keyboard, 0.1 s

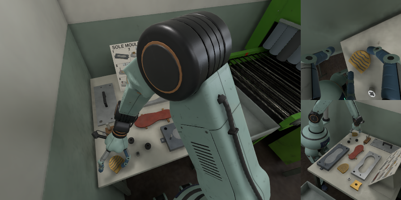R -170 615 171, -32 83 -46, 47 56 68, 90, tips 0 -53 147, 46 27 147, -46 26 147. Base. Head -19 50. Camera 1526, 0 76 65, 100 0 0

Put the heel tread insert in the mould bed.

> d1 f5 s2
